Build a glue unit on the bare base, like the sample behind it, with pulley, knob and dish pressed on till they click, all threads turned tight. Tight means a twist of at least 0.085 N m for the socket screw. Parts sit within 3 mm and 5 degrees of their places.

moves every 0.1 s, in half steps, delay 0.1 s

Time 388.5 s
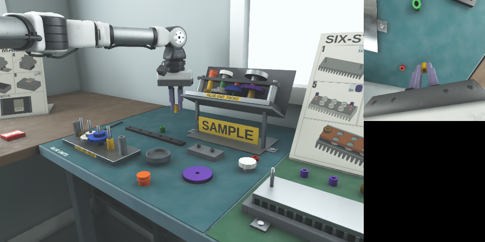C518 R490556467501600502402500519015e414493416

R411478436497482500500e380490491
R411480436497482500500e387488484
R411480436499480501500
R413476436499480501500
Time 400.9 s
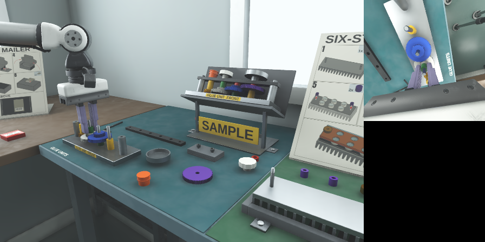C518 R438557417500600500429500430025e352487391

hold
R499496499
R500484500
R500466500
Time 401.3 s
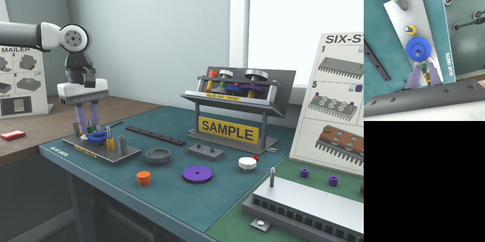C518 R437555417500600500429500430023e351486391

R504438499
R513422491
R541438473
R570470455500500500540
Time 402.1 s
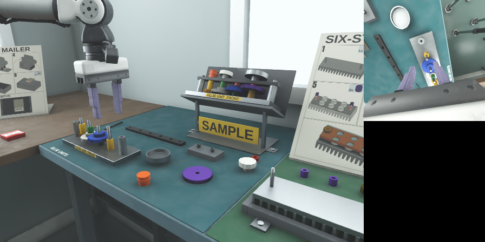C518 R459544403500600500429500430060e369478402

R593520439e600510549
R593520439e604512545
R592518437
R590518438
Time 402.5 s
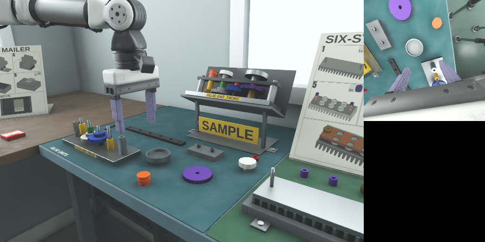C518 R477548390500600500429500430073e390479412

R590520438
R592520440
R589520440
R583520442
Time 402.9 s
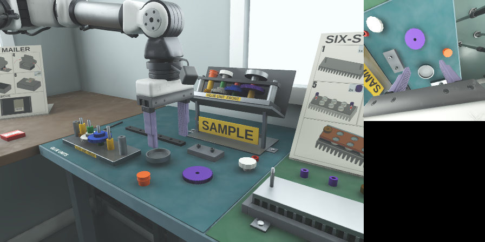C518 R496552378500600500429500430073e414481415

R561520457
R539518475
R517512489
R506508497
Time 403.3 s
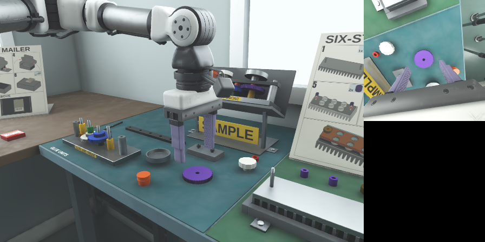C518 R505555371500600500429500430073e427483414

hold
hold
hold
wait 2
R499510499
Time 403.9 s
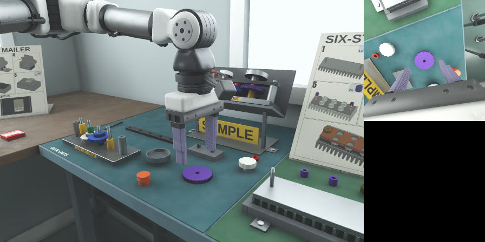C518 R505556372500600500429500430073e426483414

R499524499
R499540499
R500546500
R500540500
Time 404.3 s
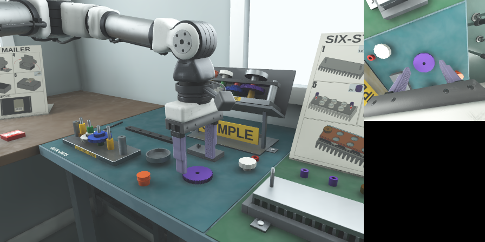C518 R505563371500600500429500430073e427487415

R500526500
R500512500
hold
hold
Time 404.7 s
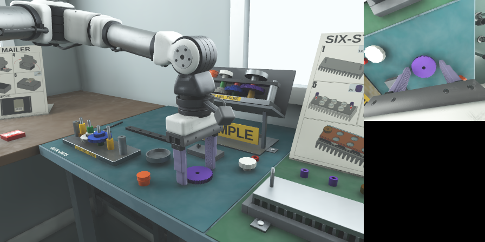C518 R505566372500600500429500430073e428488415

R500500500500500500460
R500500500500500500460
R500500500500500500460
R500500500500500500460
R500500500500500500460
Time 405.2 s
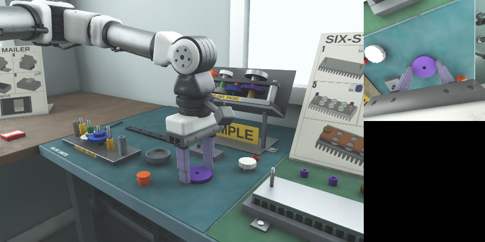C518 R505566372500600500429500430057e428488415

R500500500500500500490
R500498500500500500490
R500486500500500500490
R499470501
R487448509
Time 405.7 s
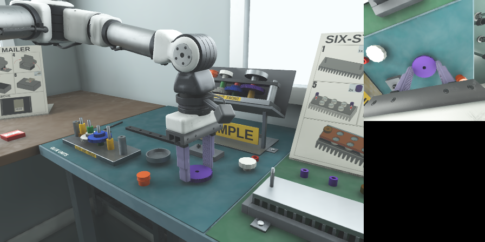C518 R505563372500600500429500430057e427487415

R471434519
R445444535
R423464546e402484500
R411478555
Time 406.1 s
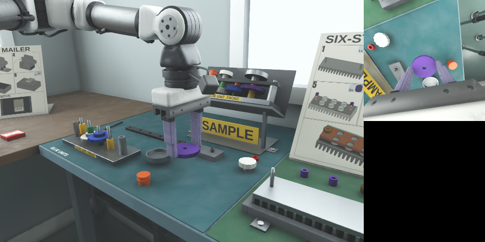C518 R495553378500600500429500430057e413481415

R410480556
R410480556
R411480554
R411480555
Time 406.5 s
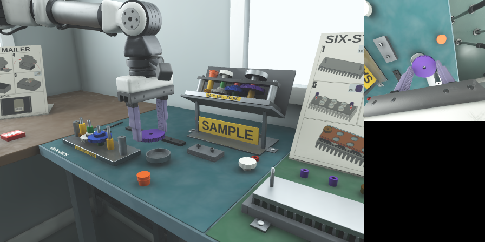C518 R477549389500600500429500430057e389479411

R411480555
R411482555
R417484549
R439494537
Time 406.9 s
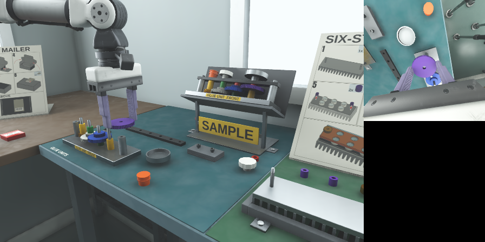C518 R459545400500600500429500430057e369478402

R462504524501500501500
R483508511
R494506503
hold
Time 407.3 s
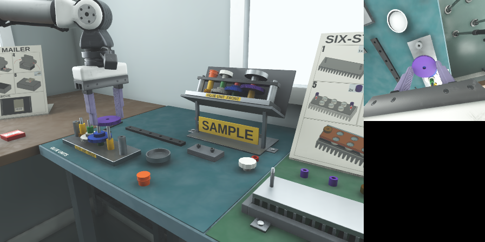C518 R454546403500600500429500430057e364478399

hold
hold
R500500500
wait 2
R499504501
R499508501
R499512501
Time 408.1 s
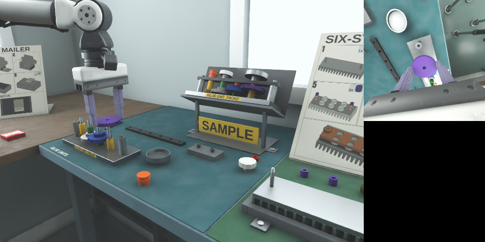C518 R454546403500600500429500430057e364479399

R500512500
R500512500
R499510499
hold
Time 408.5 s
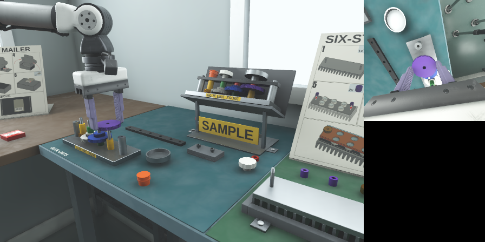C518 R454549403500600500429500430057e364480399

R500502500
hold
hold
R500516500
R500532500
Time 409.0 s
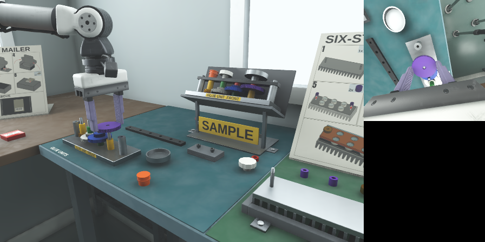C518 R454550403500600500429500430057e364480400

R500538500e503526506
R500530500
R500518500
hold
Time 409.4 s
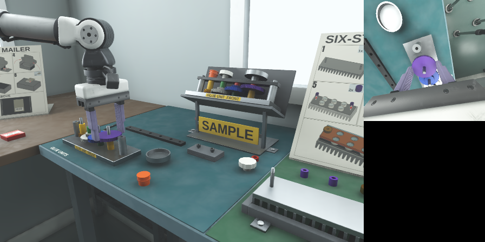C518 R454556403500600500429500430057e364484400

hold
R500502500500500500510
R500502500500500500509
hold
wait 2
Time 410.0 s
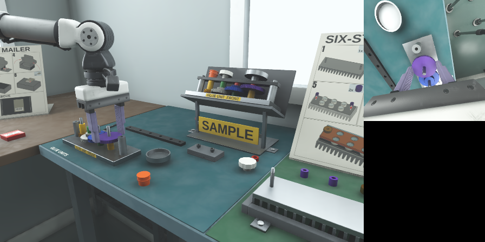C518 R454556403500600500429500430067e364484400

hold
R500498500
R500482500
R501464499500502500500
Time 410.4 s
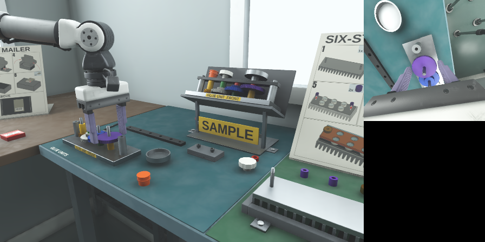C518 R454555403500600500429500430066e364484400

R513450493501506501500
R527448488503514503464
R543466482506524503500
R553490478508534503500
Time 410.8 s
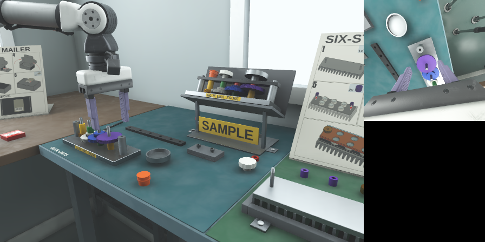C518 R459546401499600503422501437059e369478403

R560504474510538505500
R566508471510540505500
R569508472510540505500
R569508474510540505500
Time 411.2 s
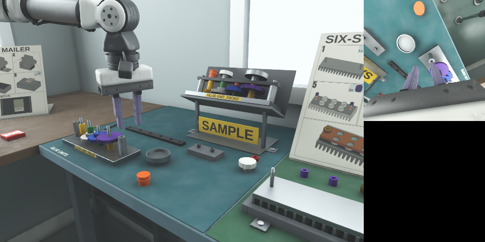C518 R472547395497599510408501461030e386477410

R572506477510538502500
R573506479510538502500
R574508480510538502500
R577508483511540503500
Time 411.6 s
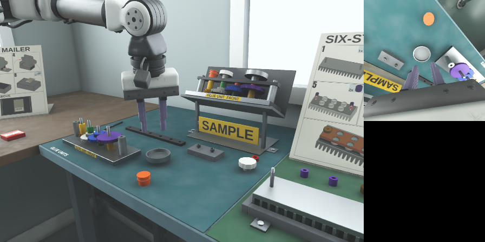C518 R486549391499598518401501487030e404476413

R581506485511540500500
R584506488510540499500
R587506491510538496500e571514500
R588508492510538496500
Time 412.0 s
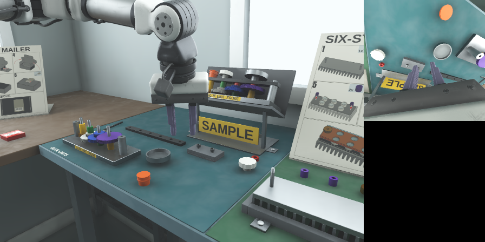C518 R503550388505597524401501515030e421476414

R591508495510540496500
R593506498510540496500
R593506498510540496500
R591506498510538496500
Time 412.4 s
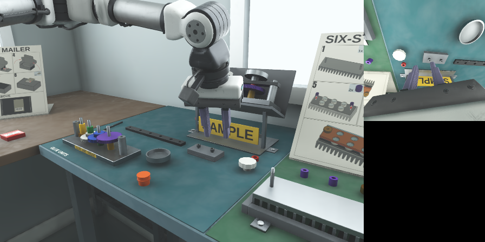C518 R522551388514595528409501542030e435478412

R577506497510538496500
R561506498509534495500
R545510499504522496500
R535514500
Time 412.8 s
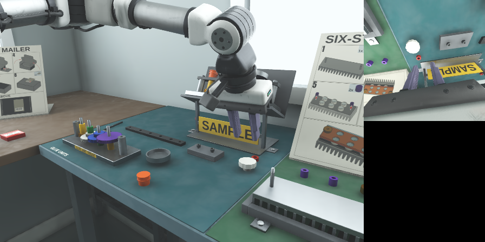C518 R535553387523593529421500561030e443480410

R521512499
R508508500
hold
hold
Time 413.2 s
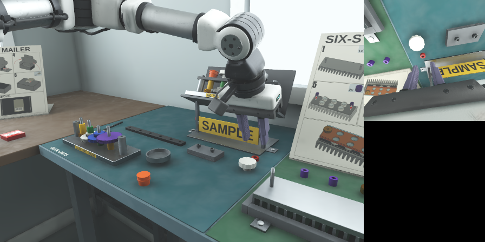C518 R538555387524593529421501562030e445481409

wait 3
R501510501
R501522501
R503540500
R503548500
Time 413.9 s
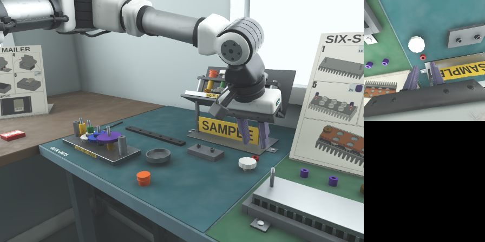C518 R539559387523593529421501562030e446483409

R500540500
R499526501
R500512500
hold
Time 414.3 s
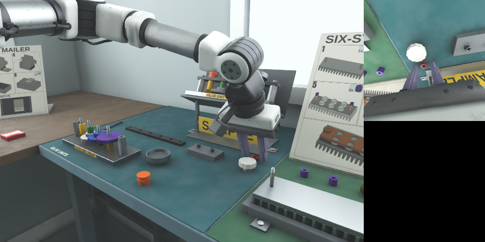C518 R539565388524593529421501562030e447487409

hold
hold
R500500500501500501470
hold
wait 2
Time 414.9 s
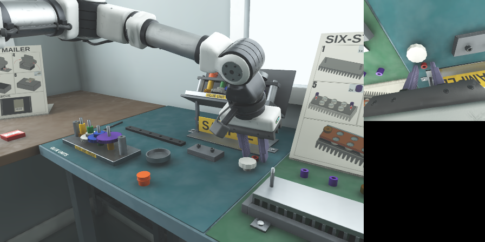C518 R539565388523593530421500562030e447487409

hold
hold
R497490500
R496472501
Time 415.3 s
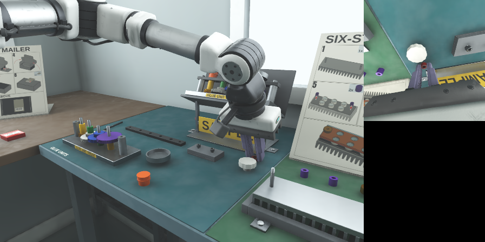C518 R539565388523593530421500562014e447486409

R477458508500494500500
R444454516500482500500
R413452523500470500500e430470518
R397452527500466500500
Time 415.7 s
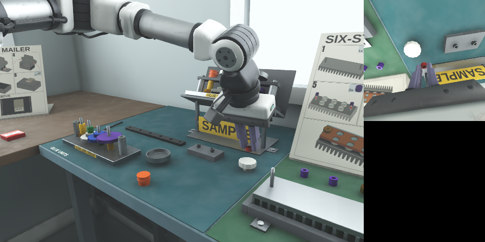C518 R531557390521593531417500555014e439480411

R393452528500464500500
R388454530500464500500
R386458529500462500500
R384464531500462500500
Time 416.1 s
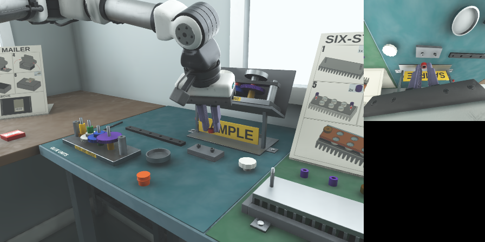C518 R509547395513592536406500533014e420473413

R383472529499462501500
R381480531499462501500
R378488531499460501500e395488483
R378496531501460501500e395492477
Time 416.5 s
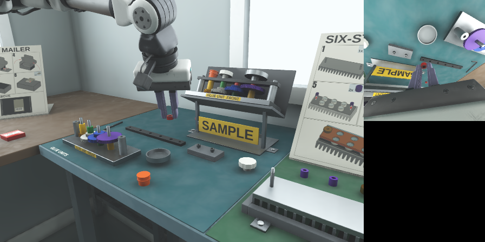C518 R485542401503593537400500507014e398468411

R380502529501460501500e395496472
R380508529501460501500
R387510528500460500500
R401512523500462500500
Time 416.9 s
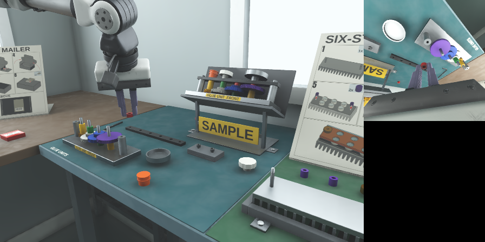C518 R461543407492592537402500479014e377468404

R423514517499470501500
R446516512
R467516509
R486510505
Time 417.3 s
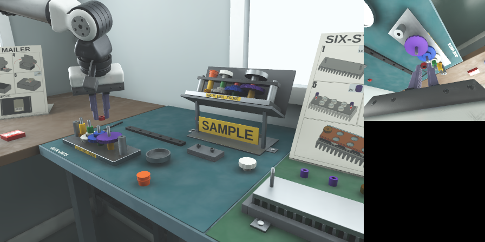C518 R446546410486593535407500463014e367468398

hold
R501502499
hold
hold
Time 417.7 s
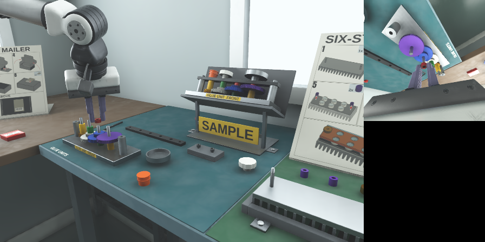C518 R445547410486593535407500463014e367469398

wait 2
R499504501
R496510501
R497512500
R500512500
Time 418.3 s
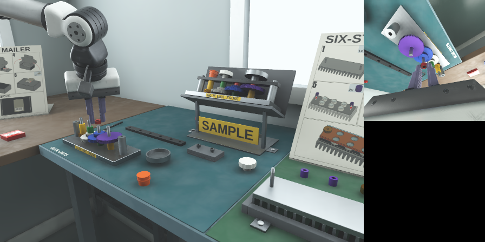C518 R445548411486593535407500463014e367469398

R500512500
R500512500
hold
hold
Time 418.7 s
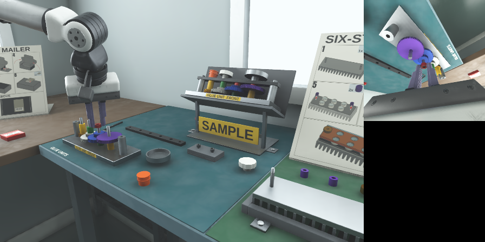C518 R445551410486593535407500463014e367470399

hold
R500508500
R500516500
R500518500
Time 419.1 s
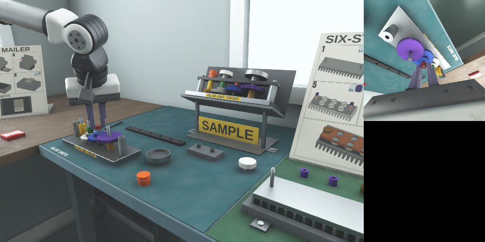C518 R445552410486593535407500463014e367471399

R500514500500500500510
R500508500500500500509
hold
hold
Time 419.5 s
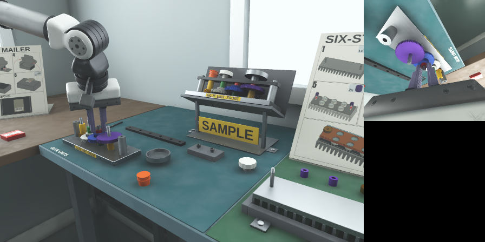C518 R445554410486593535407500463018e368472400

hold
hold
R500496500
R500482500
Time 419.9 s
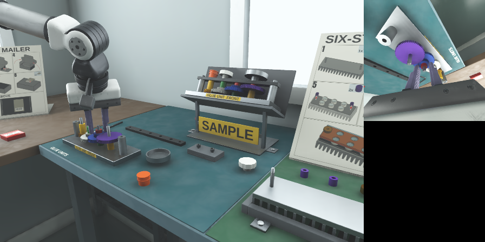C518 R445554410486593535407500463023e368472400

R501464501
R508444509501496499500
R514434515500492500507
R514450515499480499500
